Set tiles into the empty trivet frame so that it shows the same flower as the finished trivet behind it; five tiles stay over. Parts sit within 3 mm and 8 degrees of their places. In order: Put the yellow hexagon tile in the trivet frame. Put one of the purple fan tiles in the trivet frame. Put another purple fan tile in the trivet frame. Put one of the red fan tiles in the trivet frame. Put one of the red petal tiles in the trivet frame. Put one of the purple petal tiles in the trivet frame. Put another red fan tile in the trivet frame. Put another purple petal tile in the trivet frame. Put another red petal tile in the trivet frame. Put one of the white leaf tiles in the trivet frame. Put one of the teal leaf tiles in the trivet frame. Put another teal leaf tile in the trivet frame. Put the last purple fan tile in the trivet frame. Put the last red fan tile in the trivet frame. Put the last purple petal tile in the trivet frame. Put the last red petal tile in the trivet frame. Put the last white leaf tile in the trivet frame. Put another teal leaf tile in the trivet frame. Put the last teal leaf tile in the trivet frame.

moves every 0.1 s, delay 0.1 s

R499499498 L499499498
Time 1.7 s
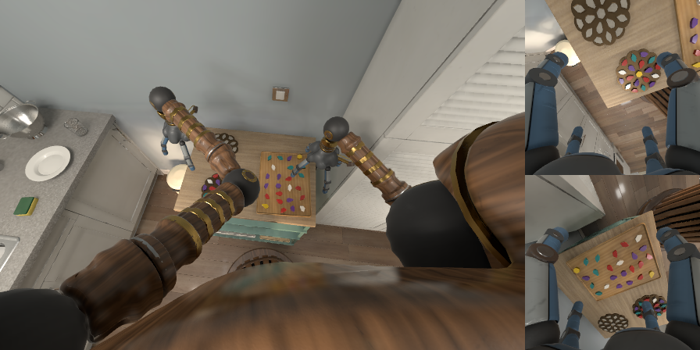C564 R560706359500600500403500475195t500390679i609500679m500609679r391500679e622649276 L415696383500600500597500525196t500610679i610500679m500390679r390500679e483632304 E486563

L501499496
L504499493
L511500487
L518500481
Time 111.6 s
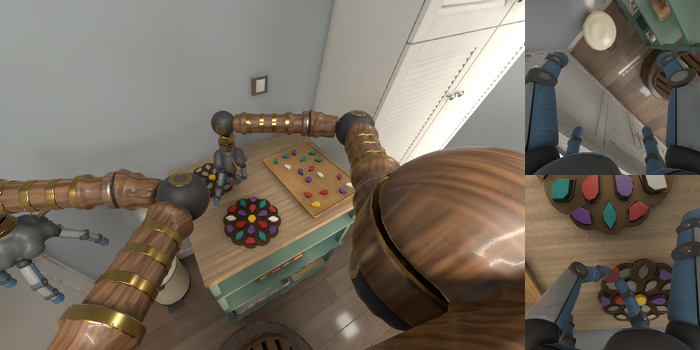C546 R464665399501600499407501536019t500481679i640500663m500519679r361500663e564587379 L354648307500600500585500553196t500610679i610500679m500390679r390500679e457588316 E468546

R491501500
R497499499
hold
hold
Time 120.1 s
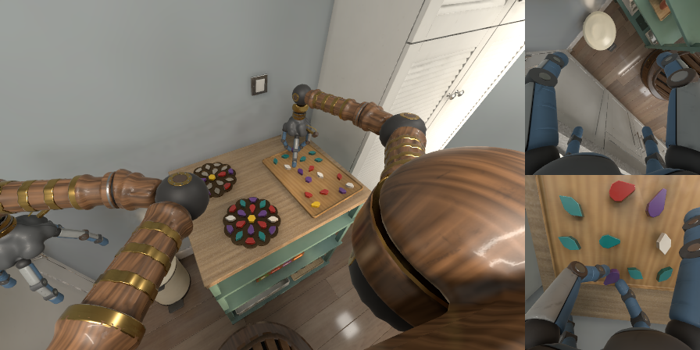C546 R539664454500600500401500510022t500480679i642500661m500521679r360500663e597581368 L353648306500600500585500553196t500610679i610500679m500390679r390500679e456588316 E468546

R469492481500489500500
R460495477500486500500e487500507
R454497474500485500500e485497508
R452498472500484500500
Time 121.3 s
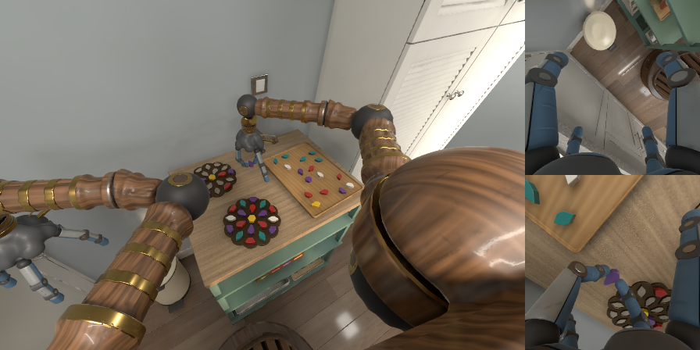C546 R481662422501600500417501444022t500480679i640500663m500521679r361500664e574580377 L353648306500600500585500553196t500610679i610500679m500390679r390500679e456588316 E468546

R453499472499483501500e465503508
R453503472500484501500e464503507
R454506472500485500500e461505506
R460508475500486500500e465507504
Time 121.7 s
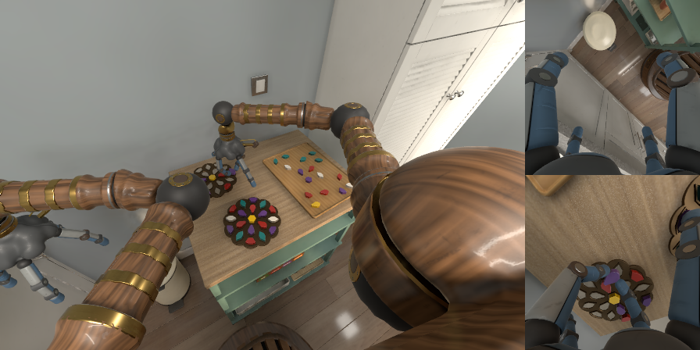C546 R460664410501600500434500425022t500480679i640500663m500521679r361500664e559581380 L354648306500600500585500553196t500610679i610500679m500390679r390500679e457588316 E468546

R469506481500489501500
R482503488500494501500
R492501494
R498500497500499500500
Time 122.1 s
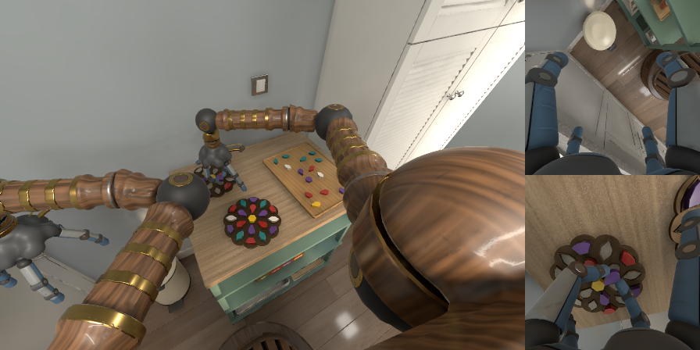C546 R451666405500600500442500418022t500480679i640500663m500521679r361500664e552583381 L354648307500600500585500553196t500610679i610500679m500390679r390500679e457588316 E468546

hold
hold
R500502499
R500506498
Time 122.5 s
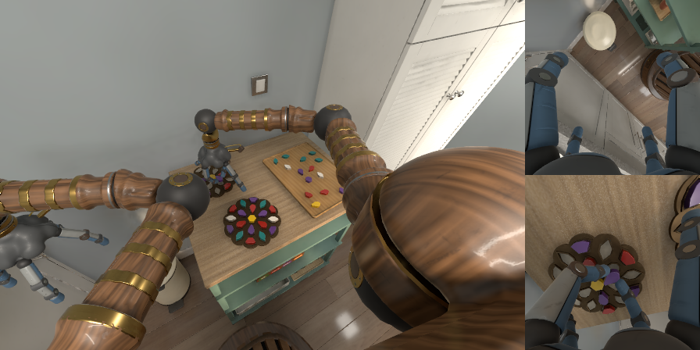C546 R451667405500600500443500418022t500480679i640500663m500521679r361500664e552583381 L354648307500600500585500553196t500610679i610500679m500390679r390500679e457588316 E468546

R500507498
R500505499
R500503499
hold
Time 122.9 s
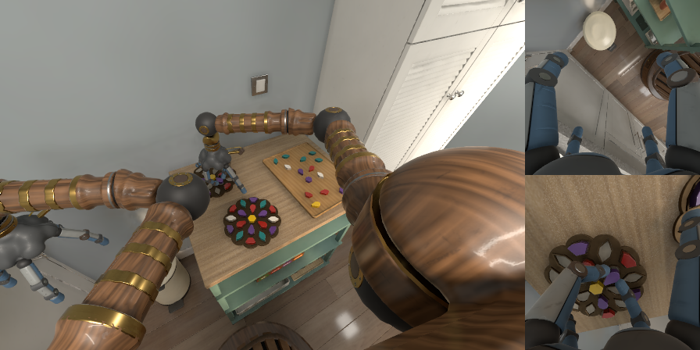C546 R451670405500600500443500418022t500480679i640500663m500521679r361500664e552585381 L354648307500600500585500553196t500610679i610500679m500390679r390500679e457588316 E468546

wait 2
R500499499
R500500499
R500502499
R500502499
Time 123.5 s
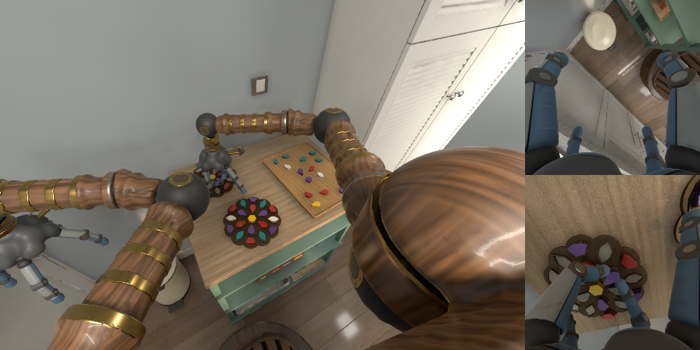C546 R451670405500600500443500418022t500480679i640500663m500521679r361500664e552586380 L354648307500600500585500553196t500610679i610500679m500390679r390500679e457588316 E468546

R500501499
hold
R500499498
hold
Rm500498499r498500498
Rt500501500m500499500r499500499
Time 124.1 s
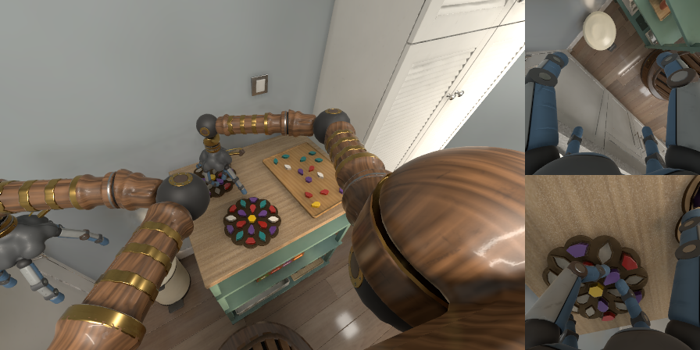C546 R451671405500600500443500418022t500480679i640500663m500522679r362500665e552586380 L354648307500600500585500553196t500610679i610500679m500390679r390500679e457588316 E468546

Rt500499500m500501500r499500500
Rt500498500m500501500
Rt500498500m500502500
Rt500498500m500502500r500500501
Rt500498500i501500499r498500499
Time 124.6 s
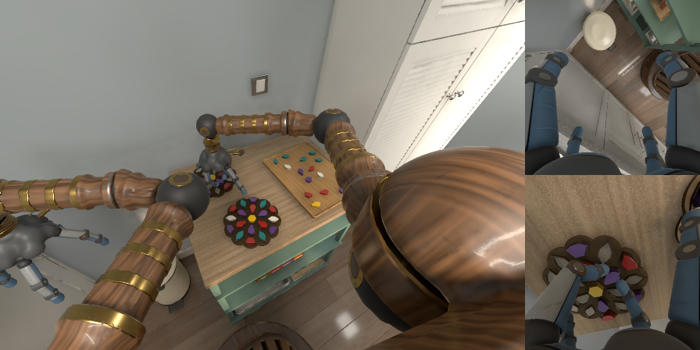C546 R451671405500600500443500418026t500478679i640500663m500524679r361500663e552586380 L354648307500600500585500553196t500610679i610500679m500390679r390500679e457588316 E468546

Ri503500497r496500497
Ri504500497
Rt500499500
R500498499
R500491499
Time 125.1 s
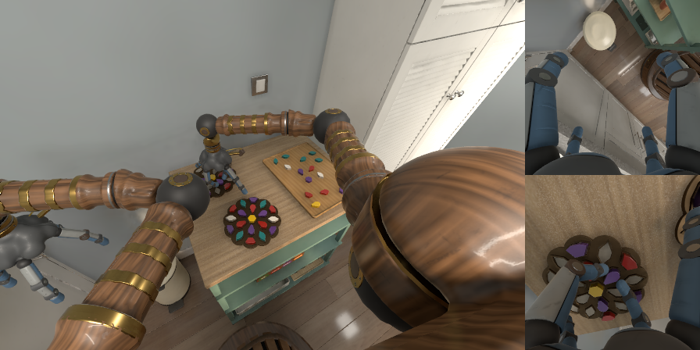C546 R451671405500600500443500418028t500476679i644500660m500524679r357500661e552586380 L354648307500600500585500553196t500610679i610500679m500390679r390500679e457588316 E468546

R501484498500499500500e500491501
R505482498i501500499r498500498e504490501
R511483497501498500500i502500498e508490501
R522488495500496500500r498500498
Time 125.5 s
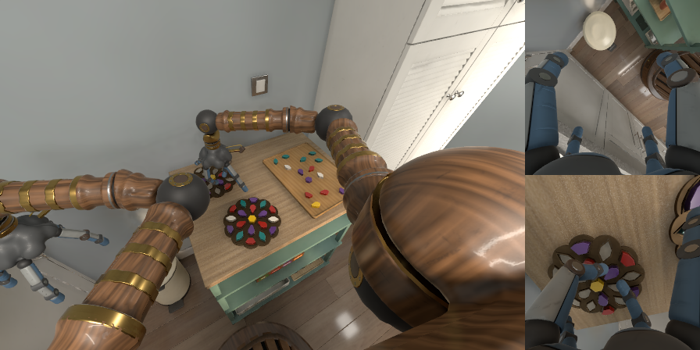C546 R453665405500600500444500417029t500476679i644500660m500524679r357500660e555581381 L354648307500600500585500553196t500610679i610500679m500390679r390500679e457588316 E468546

R533492495500494500500r496500496
R541496494500493500500
R547498493500492500500
R549499492499491500500r495500496e543497489
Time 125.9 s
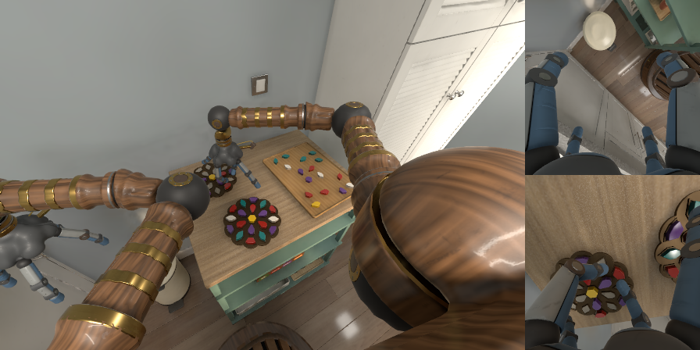C546 R468662403500600501452501412029t500476679i645500658m500524679r357500661e572580378 L354648307500600500585500553196t500610679i610500679m500390679r390500679e457588316 E468546

R549499492499491499500r497500497e543495487
R549499493500491499500r497500497e541497485
R549500492500491499500r499500499e540498483
R549499492499492499500e540497481
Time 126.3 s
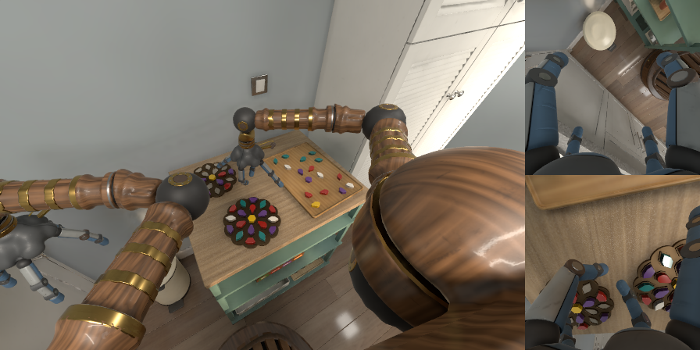C546 R490662400500600501465501406029t500476679i645500658m500524679r354500658e592579370 L353648307500600500585500553196t500610679i610500679m500390679r390500679e456588316 E468546

R549498493499492500500e539496479
R549499493500491500500e538495477
R550499492500491499500
R549499492500492499500
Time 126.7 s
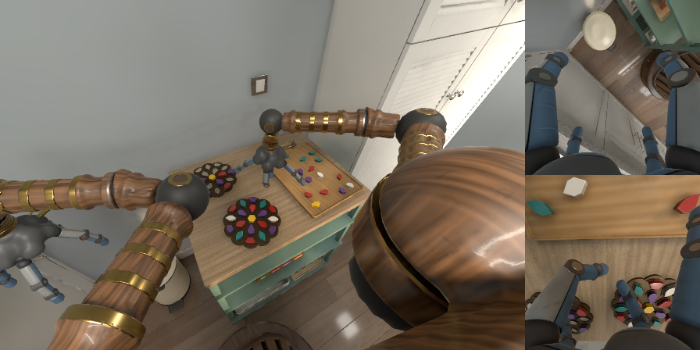C546 R512662397500600501478500403029t500476679i646500658m500524679r354500657e611576359 L353648307500600500585500553196t500610679i610500679m500390679r390500679e456588316 E468546

R549499493500492500500
R549499493500491500500
R549499492499491499500e532492469
R549499492499492499500e529489469
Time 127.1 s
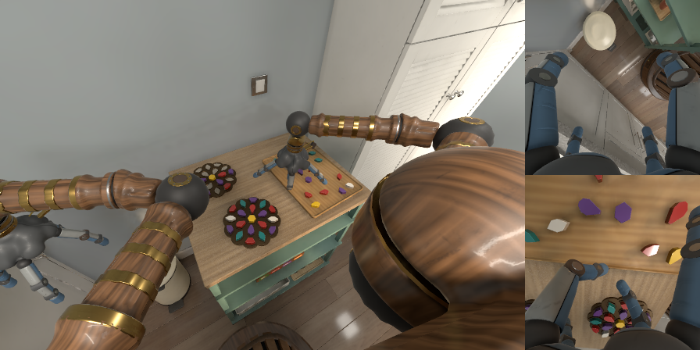C546 R533662394499600501491501400029t500476679i646500658m500524679r354500657e627574345 L353648307500600500585500553196t500610679i610500679m500390679r390500679e456588316 E468546

R549499493500492499500
R549499493500492499500
R548500493500492500500
R541503493500493500500
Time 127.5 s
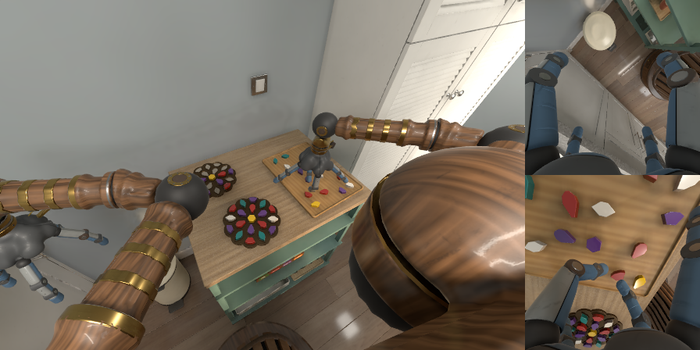C546 R555662392500600500504500400029t500476679i646500658m500524679r354500657e639571329 L353648307500600500585500553196t500610679i610500679m500390679r390500679e455588316 E468546

R532505494500494499500
R519504497
R508501498500499499500
R502499499
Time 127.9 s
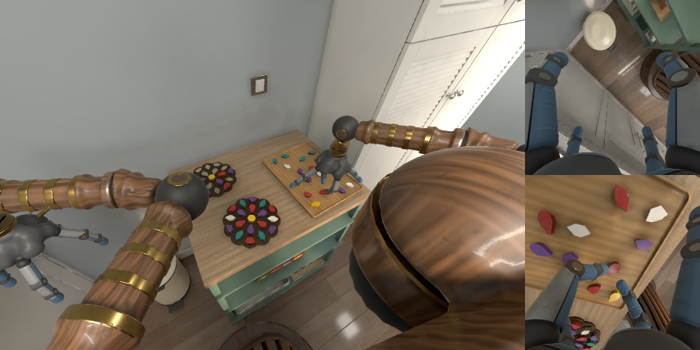C546 R567664390500600500511500401029t500476679i646500658m500524679r354500657e642571322 L353648307500600500585500553196t500610679i610500679m500390679r390500679e455588316 E468546

hold
hold
hold
R500506498500501500500e499503502
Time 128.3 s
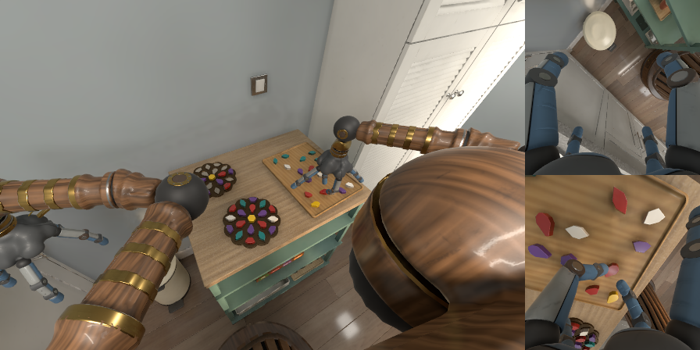C546 R567664390500600500511500401029t500476679i646500658m500524679r354500657e643571322 L353648307500600500585500553196t500610679i610500679m500390679r390500679e455588316 E468546

R500512498500502500500e498507503
R499513498e498509503
R499511498e499508502
R500507499e499505502
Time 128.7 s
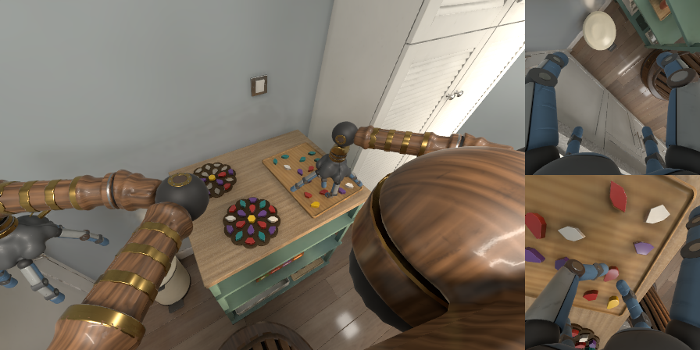C546 R567670390500600500509500400029t500476679i646500658m500524679r354500657e642574322 L353648307500600500585500553196t500610679i610500679m500390679r390500679e455588316 E468546

R500503499
hold
hold
Rt500503500m500497500
Rt500505500m500495500
